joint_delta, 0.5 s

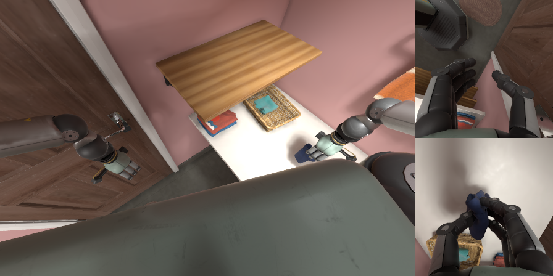R joints 77 104 -108 111 -61 -8 -22, 261 -563 151, 0 -1 -100, -45 89 0, 11, tips 0 -19 144, 23 1 145, 0 10 147, -23 1 146. L joints 95 56 -123 125 -64 -14 18, 386 271 164, 1 -1 -100, 73 69 0, 30, tips 0 24 145, 23 -23 146, 0 -23 147, -23 -23 147. Torso joints 885. Base. Camera 122 -15 793, 47 -11 -88, -24 -97 0

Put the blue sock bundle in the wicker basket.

R499505498494504508494489t500511496i500497498m500492497r500496498 L501498501510496495511501t500500500i500501500m500500500r500500500 B532530539
